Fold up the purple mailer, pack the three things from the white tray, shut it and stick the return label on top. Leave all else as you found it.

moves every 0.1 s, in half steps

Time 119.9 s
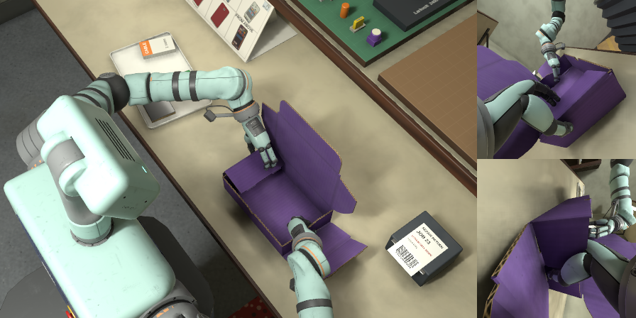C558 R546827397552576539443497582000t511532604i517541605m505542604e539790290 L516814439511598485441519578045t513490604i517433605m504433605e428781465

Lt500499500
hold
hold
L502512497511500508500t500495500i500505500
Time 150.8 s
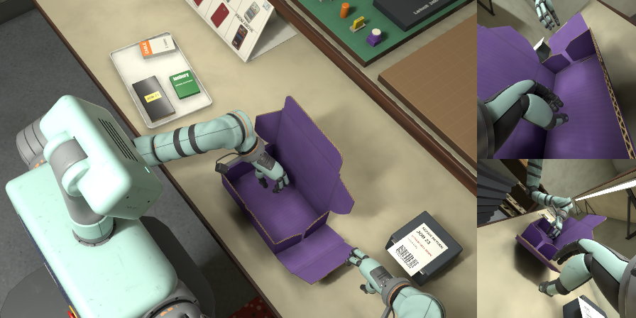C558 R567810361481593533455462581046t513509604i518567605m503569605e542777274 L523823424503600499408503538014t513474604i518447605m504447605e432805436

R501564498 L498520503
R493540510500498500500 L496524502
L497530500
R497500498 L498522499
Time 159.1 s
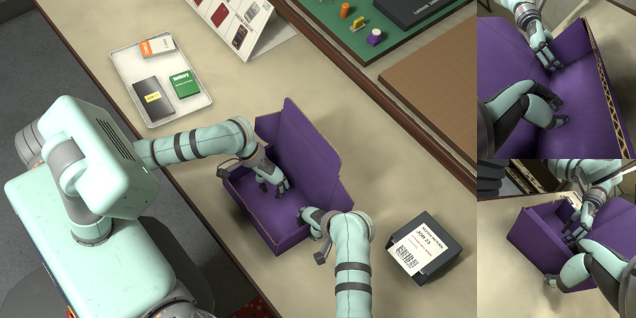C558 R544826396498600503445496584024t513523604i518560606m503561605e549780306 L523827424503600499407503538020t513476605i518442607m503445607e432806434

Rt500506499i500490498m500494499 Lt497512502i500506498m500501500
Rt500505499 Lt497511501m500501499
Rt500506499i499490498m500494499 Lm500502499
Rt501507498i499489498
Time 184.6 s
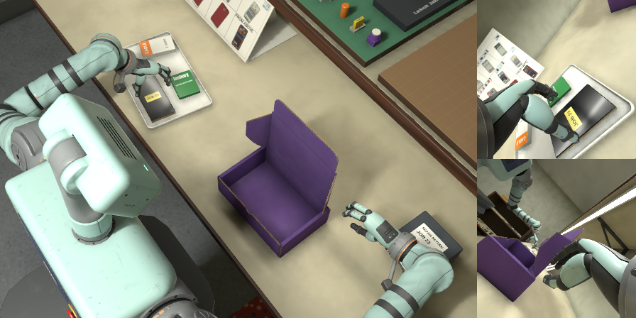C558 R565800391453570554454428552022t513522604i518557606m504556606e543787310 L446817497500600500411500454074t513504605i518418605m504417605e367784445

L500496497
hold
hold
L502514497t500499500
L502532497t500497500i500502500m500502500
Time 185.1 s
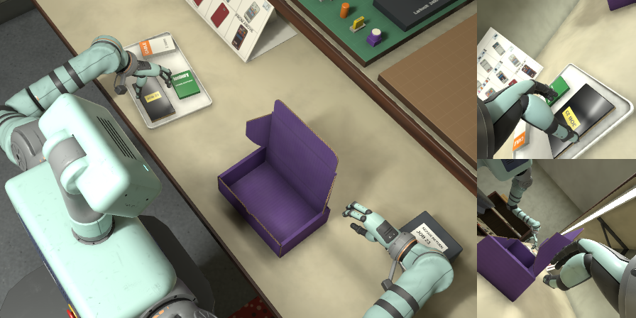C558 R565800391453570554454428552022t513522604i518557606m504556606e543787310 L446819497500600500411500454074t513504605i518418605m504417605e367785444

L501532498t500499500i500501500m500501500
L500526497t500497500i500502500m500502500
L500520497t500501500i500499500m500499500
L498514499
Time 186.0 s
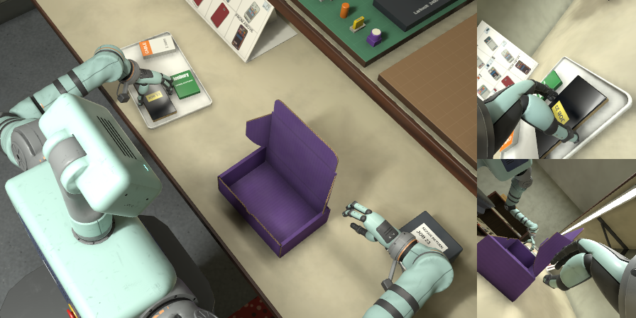C558 R565800391453570554454428552022t513522604i518557606m504556606e543787311 L446827497500600500411500454073t513504605i518418606m504418605e369788442

Lt500496500i500504500m500505500
Li500504500m500505500
Li500504500m500505500
L500496497t500499500i499500500m500501500
Lt500490501i500505501m500503500
Lt500481501i500511501m500506500
Lt501476500i500514500m500508500
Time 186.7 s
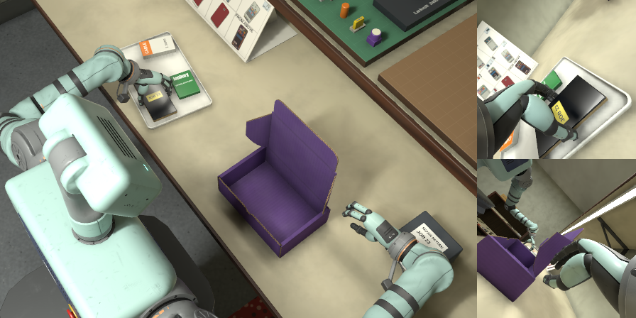C558 R565800391453570554454428552022t513522604i518557606m504556606e543787310 L446827497500600500411500454065t513500605i518422606m504422605e369788442

Lt501478500
Li500514500m500509500
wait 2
L498488499t500478499
L498478499
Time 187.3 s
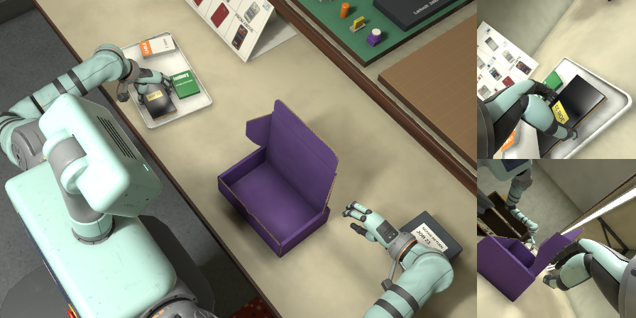C558 R565800391453570554454428552022t513522604i518557606m504556606e543787310 L446826497500600500411500454065t513500605i518423606m504422605e369788442

L500468497
L500462497e498488510
L500472497
hold
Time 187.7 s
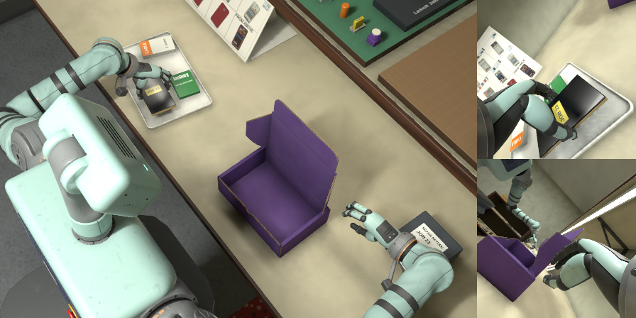C558 R565800391453570554454428552022t513522604i518557606m504556606e543787310 L446821497500600500411500454065t513500605i518423606m504422605e368786444

hold
L498496499
L500494497
L506486492
L511478488
L515474486
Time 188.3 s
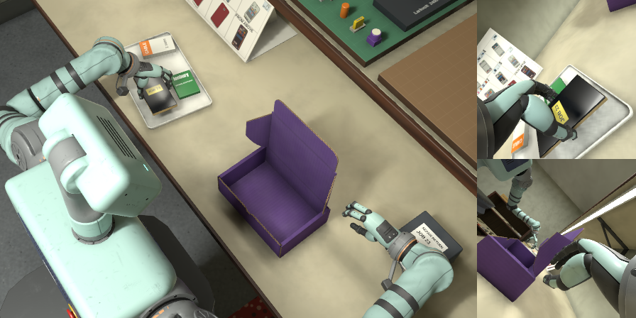C558 R565800391453570554454428552022t513522604i518557606m504556606e543787310 L448819496500600500411500454065t513500605i518423606m504422605e368785444

L520472482t502478500i499514500
L528462474
L537448465500498500500
L549432454e522478538
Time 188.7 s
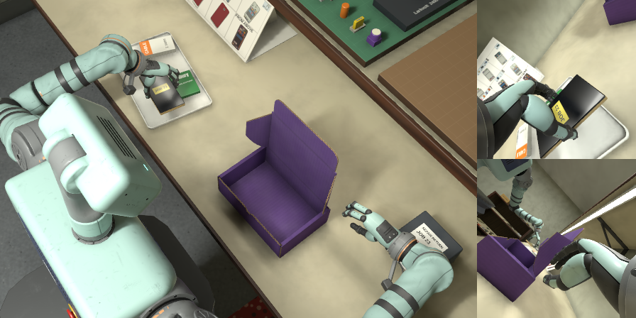C558 R565800391453570554454428552022t513522604i518557606m504556606e543787310 L454811491500600500412500453065t514500605i517423606m504422606e369782449

L559420444500498500500e533470550
L563416439500496500500e541458560
L564416437498496499500e548450563
L562416436e558442563
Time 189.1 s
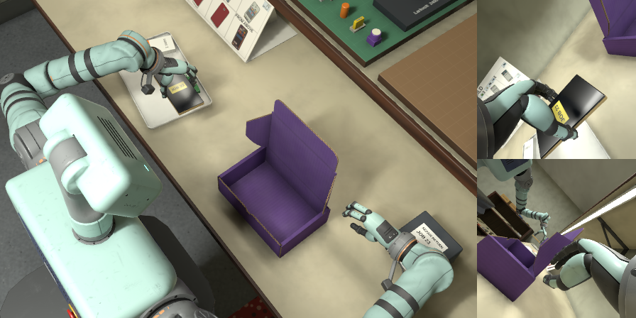C558 R565800391453570554454428552022t513522604i518557606m504556606e543787310 L468794478500600500413500451065t514500605i517423606m504422606e378773461

L560418432498498499500e568436563
L559422429498496499500t499478499m500508499e581434559
L560426425498496499500e596436551
L562432419498496499500e609440543
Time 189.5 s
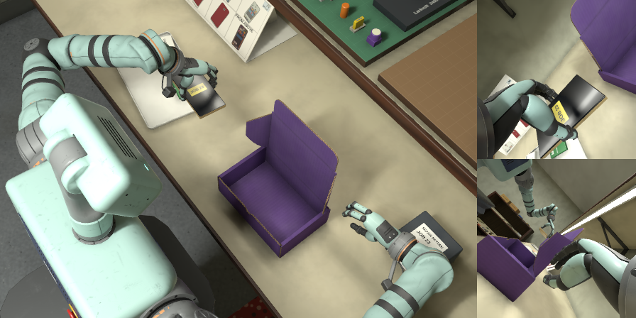C558 R565800391453570554454428552022t513522604i518557606m504556606e543787310 L481777463500600500414500448065t513500605i517423606m503422605e395758474

L563442414498496499500e619446532
L561458406500496500500e631454519
L560478400500494500500e636462505
L559508402498494499500e630482489
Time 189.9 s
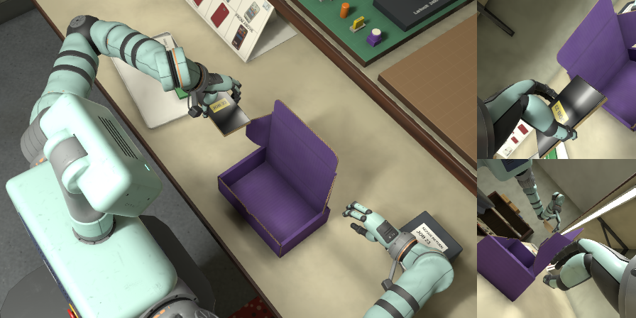C558 R565800391453570554454428552022t513522604i518557606m504556606e543787310 L495769443499600501417500445065t512500605i517423606m503422605e423747478

L557534405498494499500e618506478
L550556418e602532466
L548574428498496499500e582554460
L546588442498496499500e564574454
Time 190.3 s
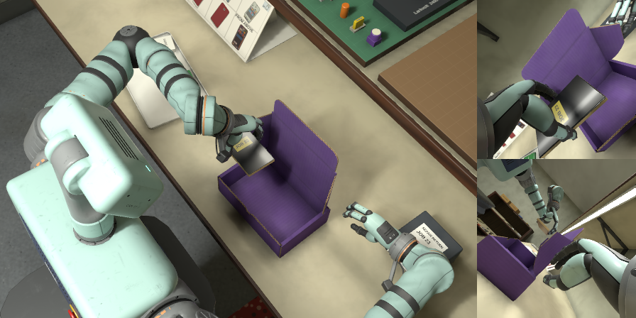C558 R565800391453570554454428552022t513522604i518557606m504556606e543787310 L506779427499600501419500442065t512500605i517423606m503422605e446752471

L544592451498496499500e543586452
L542596461497496498500
L542598471498496499500
L543600481498496499500
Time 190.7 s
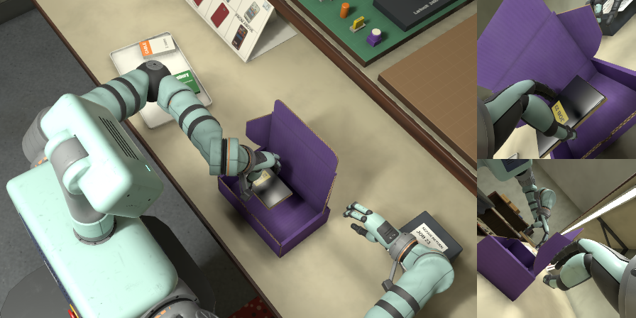C558 R565800391453570554454428552022t513522604i518557606m504556606e543787310 L518803417499600500421499439065t512500605i517423606m503422605e454770461

L539596486
L522576493500498497500
L504556501
L498542503
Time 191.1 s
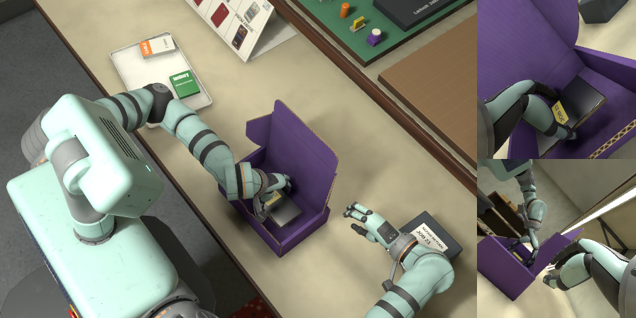C558 R565800391453570554454428552022t513522604i518557606m504556606e543787310 L524820414499600500422500438065t512500605i517423606m503422605e454779455

L496532502
L497522500
L497512500
L497504500
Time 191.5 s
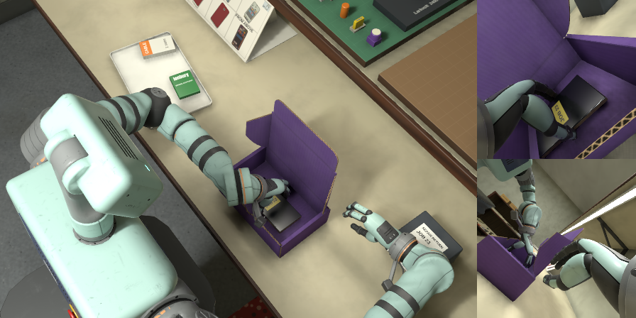C558 R565800391453570554454428552022t513522604i518557606m504556606e543787310 L523827415500600500422500438065t512500605i517423606m503422605e452781454

hold
hold
Lt502478500
hold
hold
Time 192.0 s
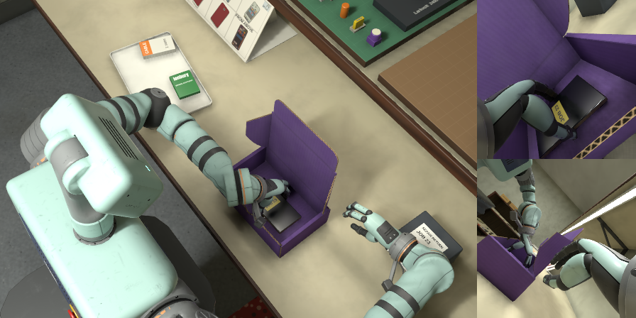C558 R565800391453570554454428552022t513522604i518557606m504556606e543787310 L523827415500600500422500438065t513500605i517423606m503422605e452781454

L497496500
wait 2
L497496500t500483500i500510500m500506499
Lt500494500i500503500m500502500
Lt500501500i500499500m500499500
Lt500501500i500499500m500499500
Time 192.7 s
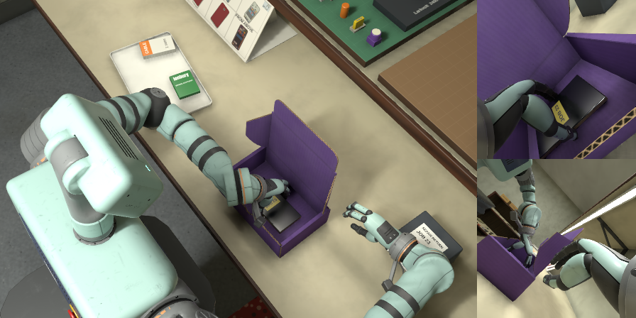C558 R565800391453570554454428552022t513522604i518557606m504556606e543787310 L523827415500600500422500438068t513501604i517421605m503421605e452781454

Lt500502500i500498500m500498500
Lt500502500i500498500m500498500
Lt500505500i500494500m500493500
Lt500507499i500492499m500490500
L497498500t500506499i500493499
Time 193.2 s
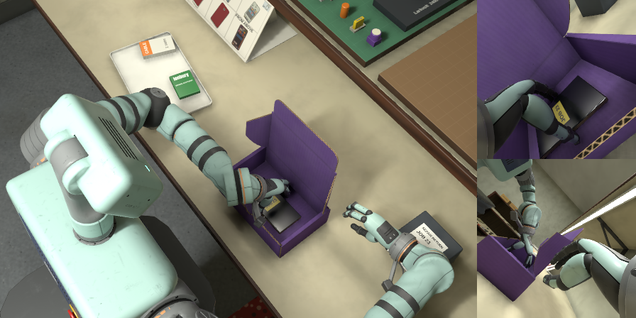C558 R565800391453570554454428552022t513522604i518557606m504556606e543787310 L523827415500600500422500438080t513507604i518415605m503415605e452781454

Li500496499
hold
hold
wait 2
L498492499e505492503
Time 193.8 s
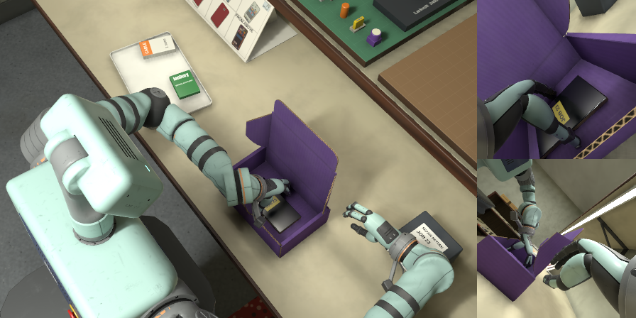C558 R565800391453570554454428552022t513522604i518557606m504556606e543787310 L523827415500600500422500438081t513510603i518411604m503410605e452781454

L498470499e510484507
L497446500
L497434500
L494432501
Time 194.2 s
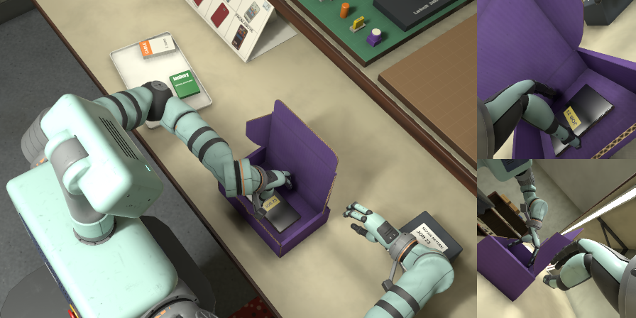C558 R565800391453570554454428552022t513522604i518557606m504556606e543787310 L523816415500600500422500438081t513510603i518411604m503410605e454778456

L480420511500492500500
L462408522500482500500e506452526
L453400528502474501500e511412540
L449398530502470501500e517350549
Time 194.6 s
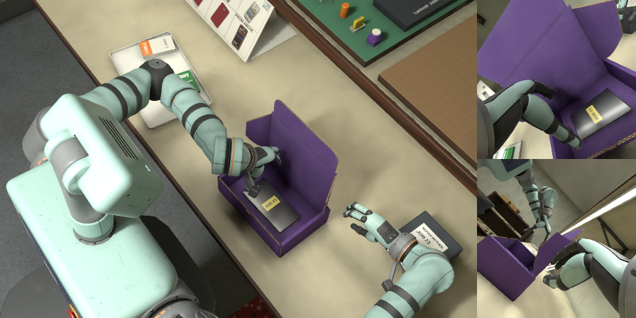C558 R565800391453570554454428552022t513522604i518557606m504556606e543787310 L516796420501600500431500427081t513510603i518411604m503410605e456766462

L443400536500464503500e509300546
L437408544500454503500e489284529
Re501500506 L437430556500448503500e467272499
L435450569499442502500e449266464
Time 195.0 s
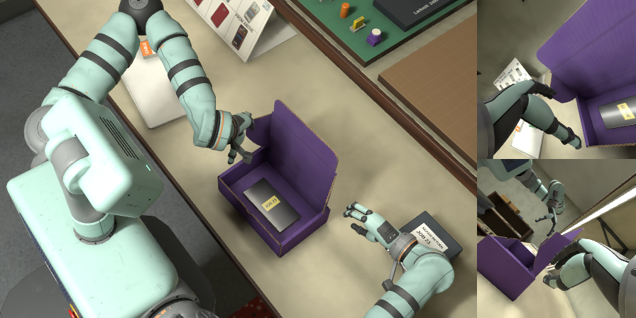C558 R565800391453570554454428552022t513522604i518557606m504556606e543787310 L502780431500600501460501408081t513510603i518411604m503410605e453720468

L437478586499442502500e445322454
L444504600499446502500e452392464
L451526605500452500500e464450485
L457540607500460500500e472490505
